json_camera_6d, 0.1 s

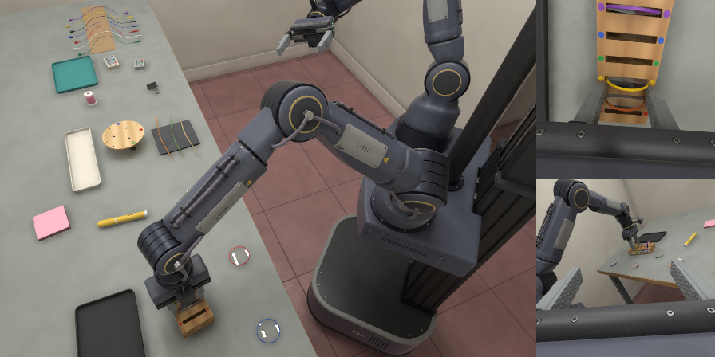R 86 -345 970, -41 75 -53, -86 -12 50, 110. L -171 259 770, 0 66 76, 85 -40 34, 49. Camera 1609, 2 -63 -78
{"right": {"position": [0.086, -0.345, 0.970], "rotation": [-0.312, -0.657, -0.687, -0.857, -0.118, 0.502], "gripper": 0.110}, "left": {"position": [-0.171, 0.259, 0.770], "rotation": [-0.524, -0.643, 0.559, 0.852, -0.396, 0.342], "gripper": 0.049}}

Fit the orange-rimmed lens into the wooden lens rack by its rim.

{"right": {"position": [0.086, -0.345, 0.970], "rotation": [-0.311, -0.657, -0.687, -0.857, -0.118, 0.501], "gripper": 0.110}, "left": {"position": [-0.171, 0.260, 0.770], "rotation": [-0.524, -0.642, 0.560, 0.852, -0.396, 0.342], "gripper": 0.062}}
